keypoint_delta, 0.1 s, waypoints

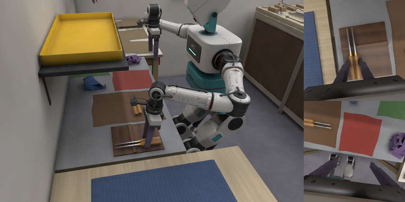R 15 581 1373, 0 100 0, -22 0 97, 128. L -15 734 766, -17 99 -4, -21 0 98, 38. Base. Camera 756, 1 56 83, 100 -1 0

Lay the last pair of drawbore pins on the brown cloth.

R500500499 L502491501501499492497499508 B500500500
